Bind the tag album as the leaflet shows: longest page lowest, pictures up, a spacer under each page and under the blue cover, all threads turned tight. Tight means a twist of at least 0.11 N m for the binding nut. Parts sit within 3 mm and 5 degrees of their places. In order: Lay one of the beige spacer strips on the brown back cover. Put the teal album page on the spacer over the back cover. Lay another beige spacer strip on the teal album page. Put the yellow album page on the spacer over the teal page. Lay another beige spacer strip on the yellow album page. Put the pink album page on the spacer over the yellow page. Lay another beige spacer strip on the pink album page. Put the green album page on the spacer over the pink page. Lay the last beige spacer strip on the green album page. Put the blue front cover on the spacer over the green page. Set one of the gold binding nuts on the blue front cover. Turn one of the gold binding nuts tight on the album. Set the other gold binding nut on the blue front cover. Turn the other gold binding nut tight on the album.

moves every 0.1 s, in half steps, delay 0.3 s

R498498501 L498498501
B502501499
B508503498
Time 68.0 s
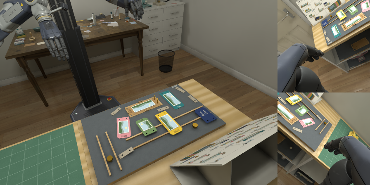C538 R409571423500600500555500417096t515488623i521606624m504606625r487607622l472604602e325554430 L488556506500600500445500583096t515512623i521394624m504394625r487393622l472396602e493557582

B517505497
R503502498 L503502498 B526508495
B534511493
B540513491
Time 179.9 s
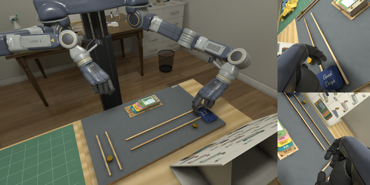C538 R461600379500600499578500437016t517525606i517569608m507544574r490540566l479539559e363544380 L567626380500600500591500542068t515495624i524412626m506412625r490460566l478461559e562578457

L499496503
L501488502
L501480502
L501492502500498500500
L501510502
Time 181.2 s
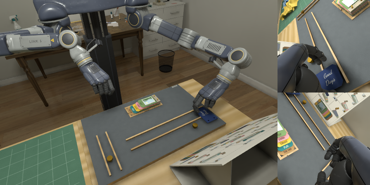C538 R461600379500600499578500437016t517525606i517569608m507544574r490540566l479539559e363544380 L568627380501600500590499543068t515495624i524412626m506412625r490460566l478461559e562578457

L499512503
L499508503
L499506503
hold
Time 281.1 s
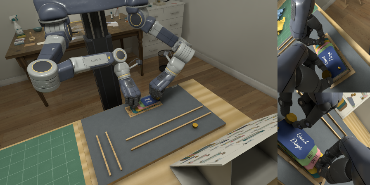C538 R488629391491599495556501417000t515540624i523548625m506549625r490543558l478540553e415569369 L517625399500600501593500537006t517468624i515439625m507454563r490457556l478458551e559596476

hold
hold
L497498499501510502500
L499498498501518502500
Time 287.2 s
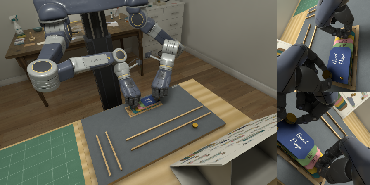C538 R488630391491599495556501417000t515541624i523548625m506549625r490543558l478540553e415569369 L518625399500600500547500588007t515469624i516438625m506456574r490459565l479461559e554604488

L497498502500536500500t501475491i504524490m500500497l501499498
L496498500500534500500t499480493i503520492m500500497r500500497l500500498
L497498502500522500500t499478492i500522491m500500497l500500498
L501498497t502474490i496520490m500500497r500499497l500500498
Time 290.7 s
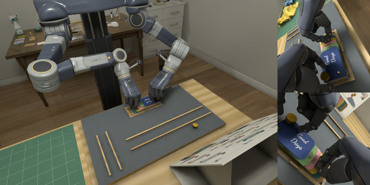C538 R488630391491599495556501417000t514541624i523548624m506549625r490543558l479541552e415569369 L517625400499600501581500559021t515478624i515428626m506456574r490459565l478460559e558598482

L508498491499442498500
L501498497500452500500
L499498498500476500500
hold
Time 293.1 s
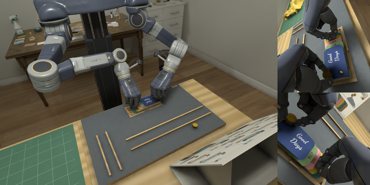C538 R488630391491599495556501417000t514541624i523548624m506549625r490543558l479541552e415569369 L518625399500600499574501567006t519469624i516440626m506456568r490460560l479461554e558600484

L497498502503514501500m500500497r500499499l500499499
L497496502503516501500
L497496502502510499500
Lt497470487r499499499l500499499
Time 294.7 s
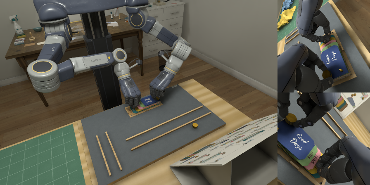C538 R488630391491599495556501417000t514541624i523548624m506549625r490543558l479541552e415569369 L517625399500600499585501553006t518469624i516440626m506455563r490457556l478458551e559597481

Lt495471487
hold
L498496501502502499500
L498496501501510497500
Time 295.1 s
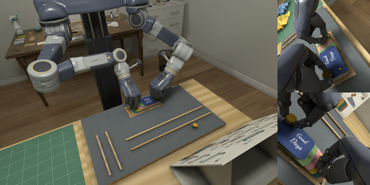C538 R488630391491599495556501417000t514541624i523548624m506549625r490543558l479541552e415569369 L517625399500600500589500546006t519469624i516440626m506455563r490457556l478458551e560596479

L498496501499518498500
hold
hold
L500496500500502500500
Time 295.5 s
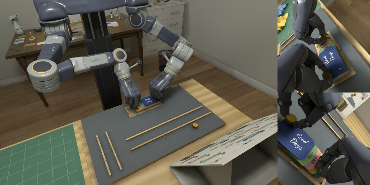C538 R488630391491599495556501417000t514541624i523548624m506549625r490543558l479541552e415569369 L517625399501600500591499541006t518469624i516440626m506455563r490457556l478458551e560595478

hold
hold
L499496503502512499500t494471487i506534483
L499496503502520499500
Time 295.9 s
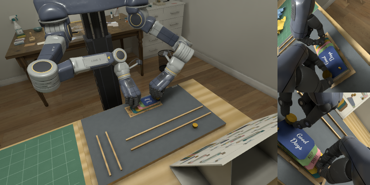C538 R488630391491599495556501417000t514541624i523548624m506549625r490543558l479541552e415569369 L517625399500600500592500538006t518469624i516440626m506455563r490457556l478458551e560595477

hold
L501496502500506500500
hold
hold
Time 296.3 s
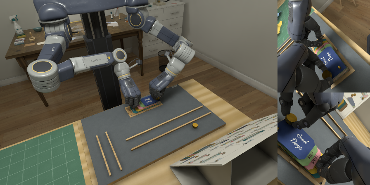C538 R488630391491599495556501417000t514541624i523548624m506549625r490543558l479541552e415569369 L517625399500600500595500530006t517469624i515440626m506455563r490457556l478458551e560594475

L498498501501510497500
L498498501501518497500
L498498501500514500500
hold
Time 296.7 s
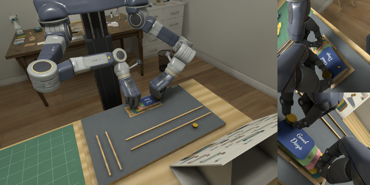C538 R488630391491599495556501417000t514541624i523548624m506549625r490543558l479541552e415569369 L517625399500600500596500529006t516469624i515439626m506455563r490457556l478458551e560594475

L499496503
hold
hold
L498496501499510498500
L498496501500518500500
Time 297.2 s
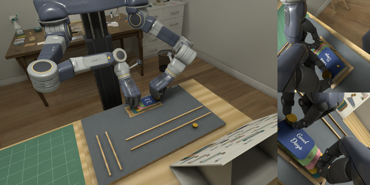C538 R488630391491599495556501417000t514541624i523548624m506549625r490543558l479541552e415569369 L517625399500600500598500522006t516469624i515439626m506456563r490457556l478458551e560593473

L500496500500516500500
hold
L499496503
hold
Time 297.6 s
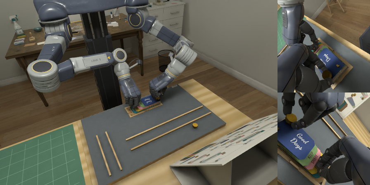C538 R488630391491599495556501417000t514541624i523548624m506549625r490543558l479541552e415569369 L517625399500600500599500514006t516469624i515440626m506456563r490457556l478458551e560592471

L498498501502502499500
L498498501502510499500e505486488
L499496503502518499500
L499496503502514499500
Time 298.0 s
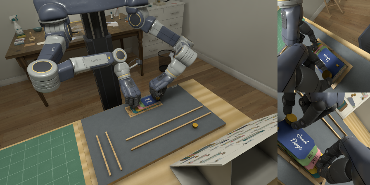C538 R488630391491599495556501417000t514541624i523548624m506549625r490543558l479541552e415569369 L517625399500600500599500513006t516469624i515440626m506456563r490457556l478458551e560592471

L498496501500506500500
hold
hold
L502498499499510498500
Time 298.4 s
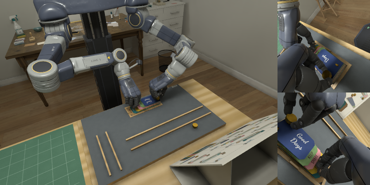C538 R488630391491599495556501417000t514541624i523548624m506549625r490543558l479541552e415569369 L517625399500600501600500504006t516469624i515440626m506456563r490457556l478458551e561590468

L501498497499518498500
L500496496499514498500
hold
hold
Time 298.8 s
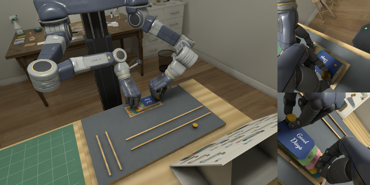C538 R488630391491599495556501417000t514541624i523549624m506549625r490543558l479541552e415569369 L517625400500600500600500499006t514469624i516440626m506456563r490457556l478458551e561590468

L501498495500510500500
L502498492498518501500
L500496493497514499500
L501498495
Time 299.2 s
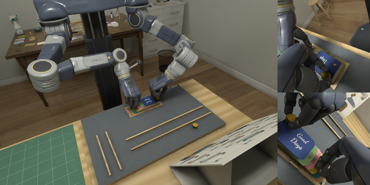C538 R488630391491599495556501417000t514541624i523549624m506549625r490543558l479541552e415569369 L517625400500600500600500495006t515469624i516440626m506456563r490457556l478458551e561589466

hold
hold
L500500500500500500500
Lt500471488m500499500
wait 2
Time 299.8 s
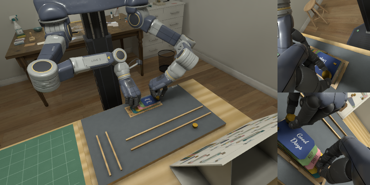C538 R488630391491599495556501417000t514541624i523549624m506549625r490543558l479541552e415569369 L517625399500600500599500486006t514469623i516440626m506456563r490457556l478458551e560588464

L498500501500500500500
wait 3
Lt502472489i506532484
Lt500486496i502516494
Lt500501500i501500500
Lt500501500i500498500
Lt500502500i500498500
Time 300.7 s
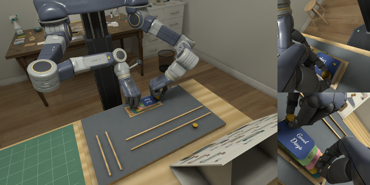C538 R488630391491599495556501417000t514541624i523549624m506549625r490543558l479541552e415569369 L517625399499600500599501487007t513469624i516440626m506455563r490457556l478458551e560589464

Lt500503500i500497500
Lt500508500i499491499m500501503r500501502l500501502
Lt501507500m500501504r500501504l500501503
Lt501503500i499495499m500501507r500503505l501502506
Li500499500m500500506r500501506l501501503
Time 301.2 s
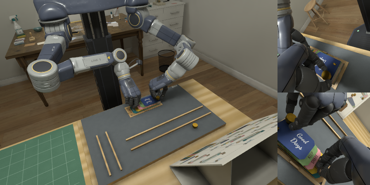C538 R488630391491599495556501417000t514541624i523549624m506549625r490543558l479541552e415569369 L517625399499600500599501487012t513472624i516437626m506455563r490457556l478458551e560589464

Lt501499500m500499504r500500504l501502503
Lm500500502r500499503l501501503
Li500501500m500500502r500500502
L499498498r500500502
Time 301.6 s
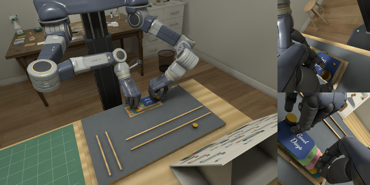C538 R488630391491599495556501417000t514541624i523549624m506549625r490543558l479541552e415569369 L517625399499600500599501486020t514478624i515429625m506456570r490460562l478460556e560589464

L501496495499500498500m500500502l500500501
L501494495r500501501l500500501
L499494498
L497488499
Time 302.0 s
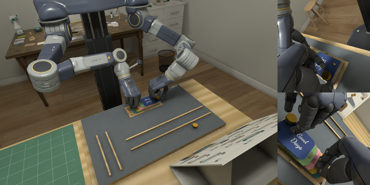C538 R488630391491599495556501417000t514541624i523549624m506549625r490543558l479541552e415569369 L517625399499600500599501487020t515477624i515429625m506456572r490459565l479461558e560589464

L498478501
L513476486500494500500
L534482462500486500500
L550490443500472500500
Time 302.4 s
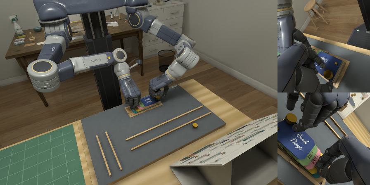C538 R488630391491599495556501417000t514541624i523549624m506549625r490543558l479541552e415569369 L518624398500600500599500487020t515477624i515429625m507456574r490460566l479461559e560588463

L561496430499458498500e503478482
L564500426499448498500e503478485
L565500428499442498500e501484486
L565500428499440498500e499486487
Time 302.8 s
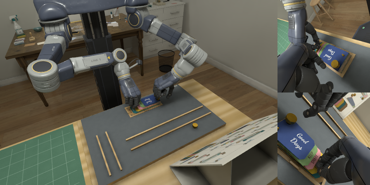C538 R488630391491599495556501417000t514541624i523549624m506549625r490543558l479541552e415569369 L524620391500600500600500498020t515477624i515429625m507456574r490460566l479461559e561585460

L565498428500440500500
L563502429499444498500
L560508431499450498500
L549516444499464498500
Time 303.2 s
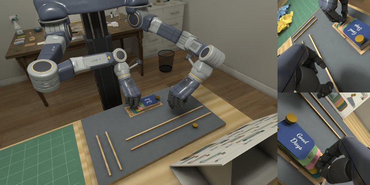C538 R488630391491599495556501417000t514541624i523549624m506549625r490543558l479541552e415569369 L539620375500600500592500539020t515477624i515429625m507456574r490460566l479461559e561580457

L529528467499478498500
L513524483
hold
hold
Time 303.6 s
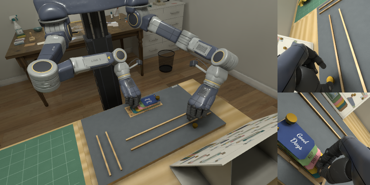C538 R488630391491599495556501417000t514541624i523548624m506549625r490543558l479541552e415569369 L552622361500600501572499569020t515477624i515429625m507456574r490460566l479461559e559578450

hold
L499502503
L498512504500498500500
L496520505
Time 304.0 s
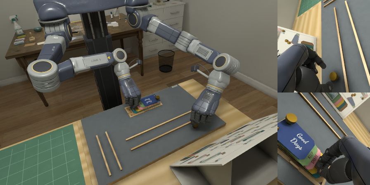C538 R488630391491599495556501417000t514541624i523549624m506549625r490543558l479541552e415569369 L554625358500600501570499572020t515477624i515429625m507456574r490460566l479461559e557578449

L496524505e499508505
L498522504498500501500e500506504
L498518504
L497514502
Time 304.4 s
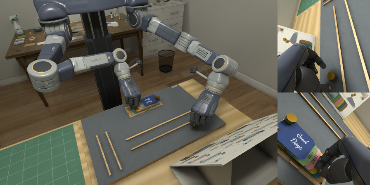C538 R488630391491599495556501417000t514541624i523548624m506549625r490543558l479541552e415569369 L554627359500600501569499572020t515477624i515429625m507456574r490460566l479461559e557580450

L498508501
L500504500
hold
L497500499
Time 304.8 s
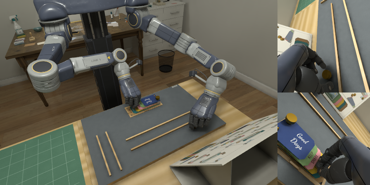C538 R488630391491599495556501417000t514541624i523548624m506549625r490543558l479541552e415569369 L553632360500600500569500572020t515477624i515429625m507456574r490460566l479461559e557582451

hold
hold
Lt500497501i500505500
hold
